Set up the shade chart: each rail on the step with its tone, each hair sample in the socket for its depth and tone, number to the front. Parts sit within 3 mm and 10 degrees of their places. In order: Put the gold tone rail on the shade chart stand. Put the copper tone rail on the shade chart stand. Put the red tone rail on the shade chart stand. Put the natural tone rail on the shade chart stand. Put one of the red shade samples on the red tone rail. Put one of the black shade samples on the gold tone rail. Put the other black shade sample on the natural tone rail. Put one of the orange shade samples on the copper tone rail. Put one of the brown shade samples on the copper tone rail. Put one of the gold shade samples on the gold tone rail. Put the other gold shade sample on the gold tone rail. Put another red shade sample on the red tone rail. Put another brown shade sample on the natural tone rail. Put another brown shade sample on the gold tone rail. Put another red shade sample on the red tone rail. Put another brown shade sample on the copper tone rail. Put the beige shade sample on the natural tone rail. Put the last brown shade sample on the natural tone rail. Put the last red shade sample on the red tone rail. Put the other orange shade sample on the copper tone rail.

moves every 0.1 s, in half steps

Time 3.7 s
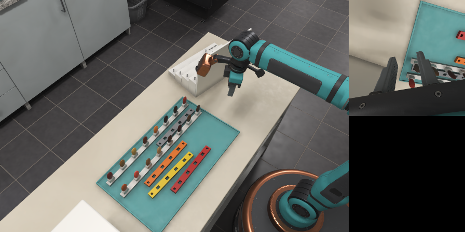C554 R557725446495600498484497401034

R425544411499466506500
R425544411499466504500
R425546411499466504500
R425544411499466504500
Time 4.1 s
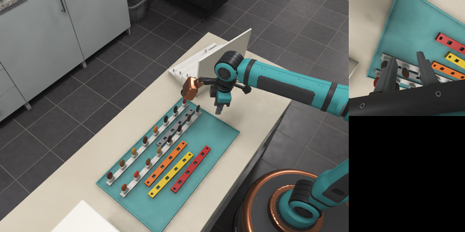C554 R545732431494600497503497400034

R425544411499466504500
R425544411499466504500
R425544411499466504500
R425542411499466504500
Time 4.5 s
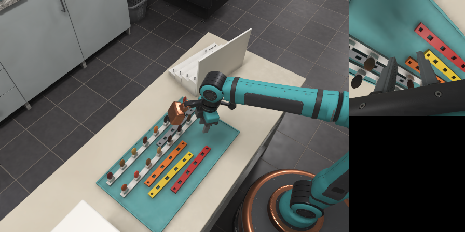C554 R529742413493600495528498404034

R426544413499466504500
R426544413499466506500
R427544411499466504500
R427544411499466504500
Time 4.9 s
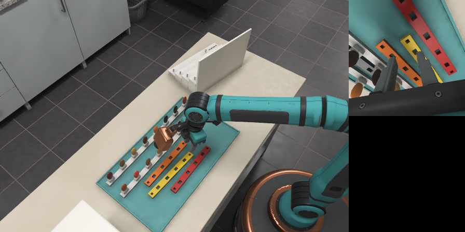C554 R515750396492599494548498412034

R425544411499466504500
R426544413499466504500
R430540419499468504500
R437536426499470504500
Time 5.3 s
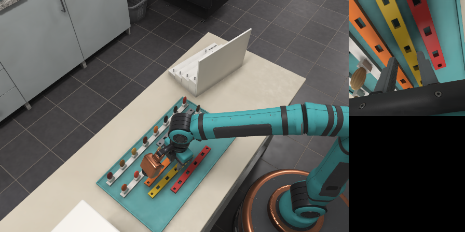C554 R502759380492599492566499425034

R451528440499476504500
R464520459498484502500
R481508478498492502500
R493502491
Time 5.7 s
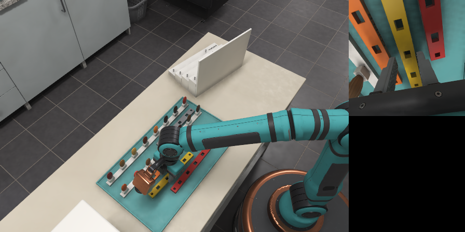C554 R494764371491599490575500433034

hold
hold
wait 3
R504496501
R504494501
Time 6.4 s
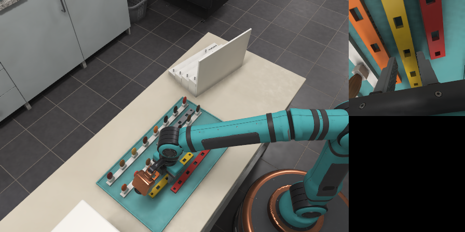C554 R494764371491599490575500434034

hold
hold
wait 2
R504500499
R506502497
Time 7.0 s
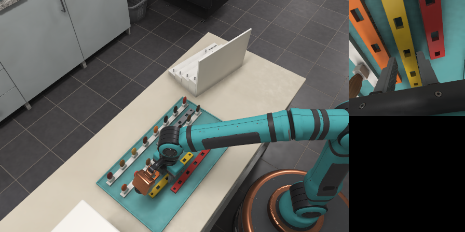C554 R494763371491599490575500434034

R506506497
R504508499
R504510499
R502510500
